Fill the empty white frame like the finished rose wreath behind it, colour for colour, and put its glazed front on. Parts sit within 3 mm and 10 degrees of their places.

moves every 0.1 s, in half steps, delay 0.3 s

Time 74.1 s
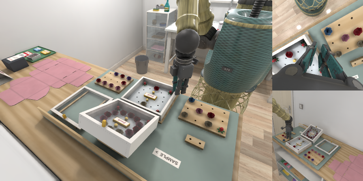C539 R547606380504600502521501402016e560475474

R566508426497500505500e550508434
R568508426498500507500e554510433
R570506425498500507500e556512435
R568506426497500505500
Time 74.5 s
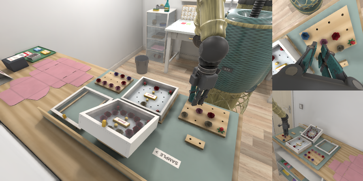C539 R562608363499600501521501402016e571475458

R563508429497500505500
R559510436497500505500
R541512455
R523514476
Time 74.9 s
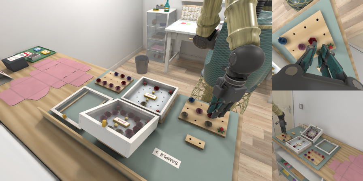C539 R577609347494600500521501402016e584478444

R508510490
hold
hold
hold
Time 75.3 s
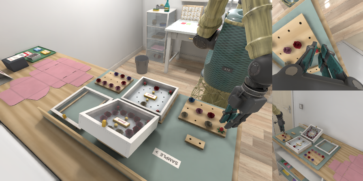C539 R584612338492600499521501402016e592481434

hold
hold
hold
R500518502
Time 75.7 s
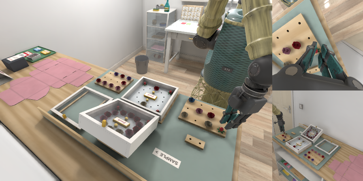C539 R584612338493600499521500402016e592481434

R500536502
R500534500
R500518498e495508489
R500506500e495504495
R500504500e500502498
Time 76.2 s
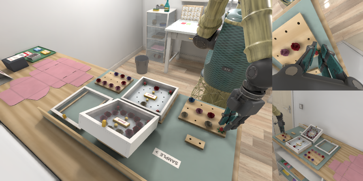C539 R584616338493600499521500402016e592482432

Re500502498
hold
hold
R500500500500500500496
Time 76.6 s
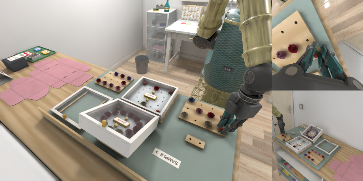C539 R584619338493600499521500402016e592484430

hold
R500496500
R500474502
R497452503
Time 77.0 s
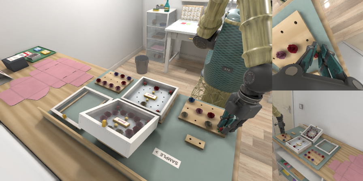C539 R584619338493600499521500402013e592484430

R469440516
R438446532e463478552
R413466542500500500500e447484552
R402486546e443492545
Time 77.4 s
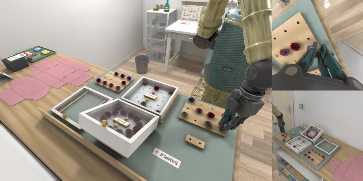C539 R584614338493600499521500402013e592482433

R402498546e444496538
R402502546e445498538
R402500546e447500538
R402500546e448502539
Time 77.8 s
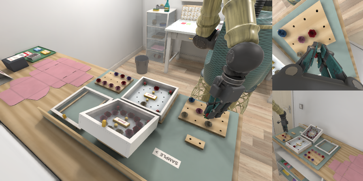C539 R567606347493600498521500402012e582478445

R402500546e448504539
R401500549e450506539
R403498548e452508539
R402498546e452510539
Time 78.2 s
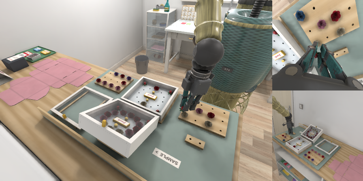C539 R545606357493600498521500402012e569478454

R402500546e452512539
R402500546e452514539
R402502546e453516536
R404504546e453518534
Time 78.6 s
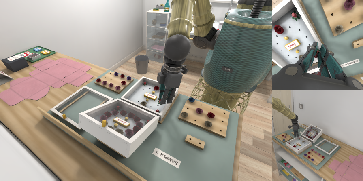C539 R524606368493600499521500402012e558480463

R410516543e453522528
R421530538e457524517
R448536525e470520503
R476534512500500502500e484514494
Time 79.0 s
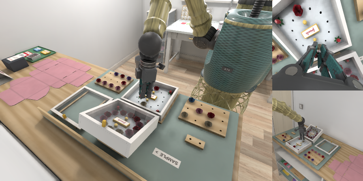C539 R502607378493600499521500402012e546483472

R495520503e494508491
Re501502496
hold
hold
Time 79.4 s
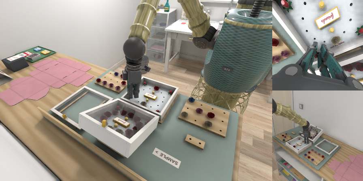C539 R490614385493600499521500402012e539488474

hold
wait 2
R502502500
R501506498
R501510498
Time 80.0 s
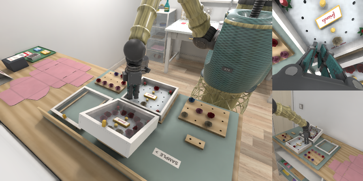C539 R490615385492600499521500402012e539488474

R500510500
R500512502
R502512500
R502508500
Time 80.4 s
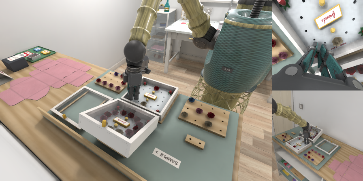C539 R490616384492600499521500402012e539489473

hold
hold
hold
hold
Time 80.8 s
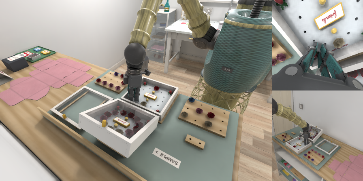C539 R490619384492600499521501402012e538489472

R500500500500500500504
hold
R500494500
R500472500
R498454507500504500500
R489458538500516498500e508482539
R476474572499528496500e505482554
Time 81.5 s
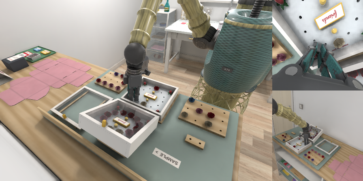C539 R490618385493600499521500402012e538489472

R469488592499532496500e504484559
R468496596501534496518e504486557
R468498596501534496500e505488554
R468500596501534498500e506490552
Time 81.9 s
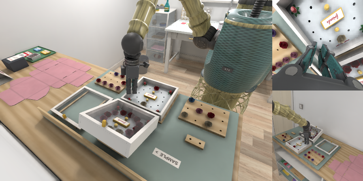C539 R487610393494600499510500400016e540485480

R468500598501534498500
R468500596501534496500
R469500592501534496500
R470504581501534498500e505496536
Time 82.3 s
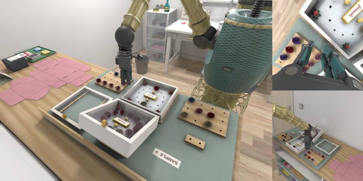C539 R480610414496600500484499401034e541483493

R482512554501534498500e499498515
R491516529501532496500e499500494
R497512511501518498500
hold
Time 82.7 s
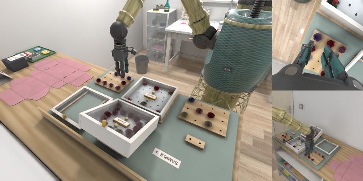C539 R474610434499600500459500409034e543482503

hold
hold
hold
hold
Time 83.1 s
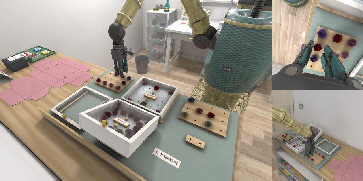C539 R472613438501600500446501416034e542482503

hold
R500518500
R500534500498500500500
R500534500
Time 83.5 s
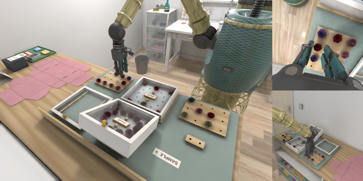C539 R472613438501600501446501416034e542482502

R500520500
R502508500
R502502500
hold
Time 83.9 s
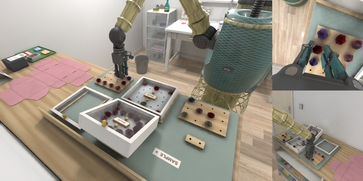C539 R472619438501600500446500416034e540483501

R500500500500500500485
hold
hold
hold
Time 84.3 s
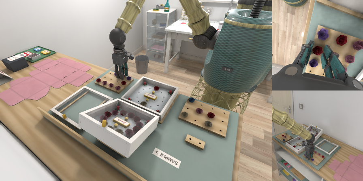C539 R472619438501600500446500416034e539484500

R502496500
R501478498
R504458493
R520444472500500500497e527480502
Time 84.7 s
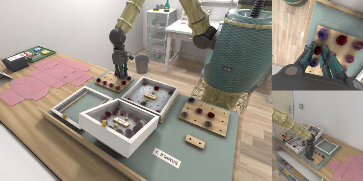C539 R472619438501600500446500416022e539484500

R535442450e534478488
R545454431e535480467
R553470421e530484454
R556482416e524488447
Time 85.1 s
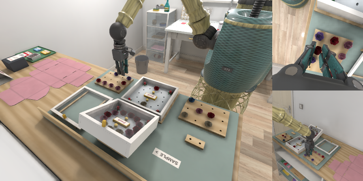C539 R475610434501600500446500416021e543481501

R556490416e522492445
R556498416e519498444
R552510419500500500500e516502440
R543532432e504510441
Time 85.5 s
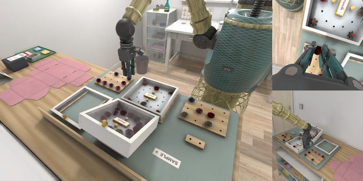C539 R486604417501600500446501416020e550477492

R531548451
R517548475
R504536493
R500520500
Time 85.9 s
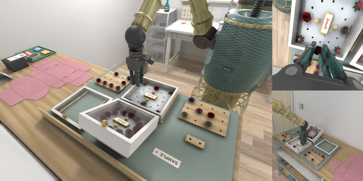C539 R496608401501600501446501416020e554477478

R500506502
hold
hold
hold
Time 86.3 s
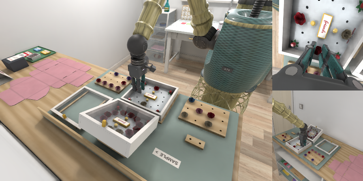C539 R497615399501600500446501416020e552480473

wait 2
R500502500
R500506500
R500508500
R502510500
R502512500
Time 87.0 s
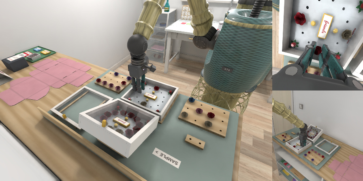C539 R497615399501600500446501416020e552480473

R500512500
hold
hold
hold
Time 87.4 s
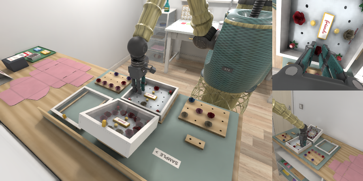C539 R497618399501600500446501416020e551481472

R502500500
hold
hold
hold
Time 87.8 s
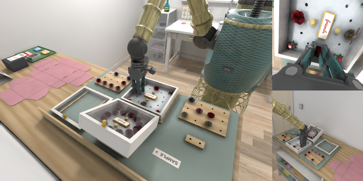C539 R497618399501600500446501416020e551481471

R502500500500500500510
hold
hold
hold
R502488500
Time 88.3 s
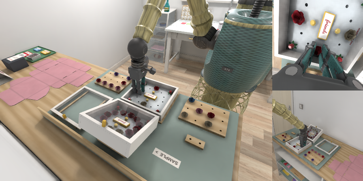C539 R498619399501600500446501416021e551481471

R503468497
R523458486e522484513
R555462470
R578474458
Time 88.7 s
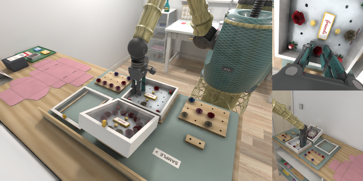C539 R498618399501600500446501416030e551480471

R589488452
R589498452500500500503e544488469
R587500452
R589500452
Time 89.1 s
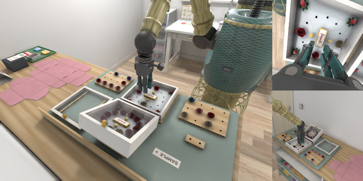C539 R508610393501600500446501416030e560476471

R591500451
R589498452e542496471
R588500454
R588500454
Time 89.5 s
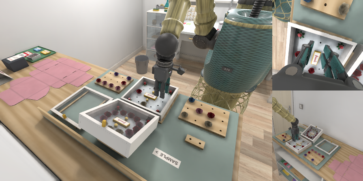C539 R527610382500600501446501416033e571474462

R589500452500500498500
R589498452e542502471
R587498452e542502471
R585500452e544504471
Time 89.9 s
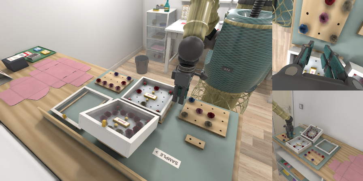C539 R547610372500600501446501416033e582473455

R584502455e542506471
R566508465
R540514478
R519516487
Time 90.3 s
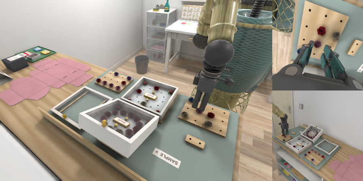C539 R566610361501600501446501416033e593473448

hold
hold
hold
hold
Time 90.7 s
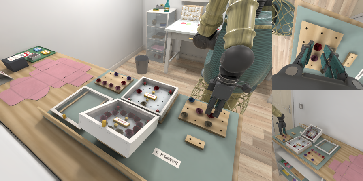C539 R576612355501600501446501416033e599475442

hold
hold
hold
hold
hold
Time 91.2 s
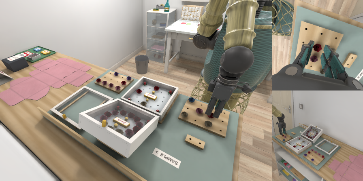C539 R576612355501600500446501416033e598475442

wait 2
R499518502
R500534502
R500532500
R500518498
R500508500
R502504500
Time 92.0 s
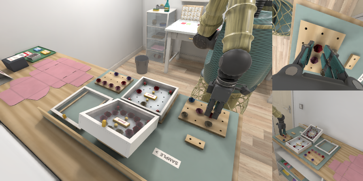C539 R576616355501600500446501416033e598476440

hold
hold
R500500502500500500486
hold
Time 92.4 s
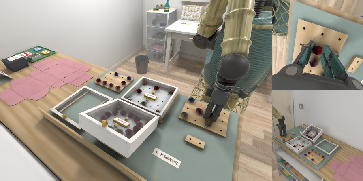C539 R576619355501600501446501416033e597477439

hold
hold
R500496500
R498480500
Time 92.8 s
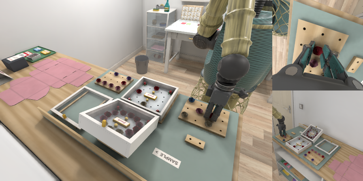C539 R576619355501600501446501416026e597477439

R495460503
R474444512500500500497e488480542
R452438524e474478552
R430450534e465482552
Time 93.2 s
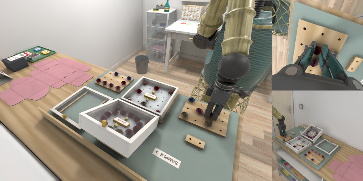C539 R576617355501600501446501416022e598477440

R421468538e459488543
R415482541e453494536
R411490542e453496534
R412496544e454500532
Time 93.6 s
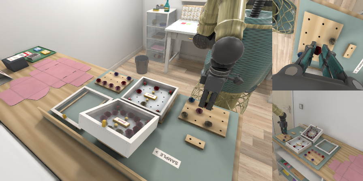C539 R566605360501600500446501416021e593472450

R414498544e454502530
R413504542e453504526
R415516541e453508518
R432536533e457514502
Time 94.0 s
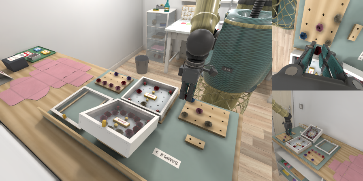C539 R547603370502600500446501416020e582472458

R454550522e463518491
R476550510
R493536504
R502518501
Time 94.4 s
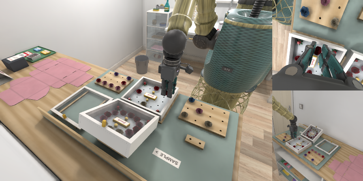C539 R530607379502600500446501416020e571474462

hold
hold
hold
hold
